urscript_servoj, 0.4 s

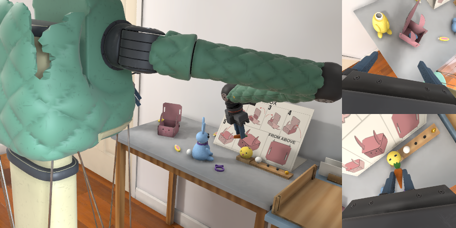R joints 83 60 -107 124 -129 75 98, 659 -298 146, 32 -15 -93, -41 -91 0, 21. L joints 34 74 -55 125 -114 47 3, 632 320 161, 40 -42 -82, -73 -69 0, 110. Torso joints 782. Camera -674 -981 707, 73 60 -32, 65 -76 6
servoj([1.4440, 1.0417, -1.8747, 2.1657, -2.2523, 1.3037, 1.7126]) # right
rq_move(206) # right
servoj([0.5962, 1.2843, -0.9532, 2.1892, -1.9967, 0.8286, 0.0449]) # left
rq_move(0) # left
set_torso([0.782])

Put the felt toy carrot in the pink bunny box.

servoj([1.5162, 0.8845, -1.8235, 2.1034, -2.1484, 1.3117, 1.5650]) # right
rq_move(212) # right
servoj([0.5949, 1.2863, -0.9531, 2.1914, -1.9983, 0.8266, 0.0460]) # left
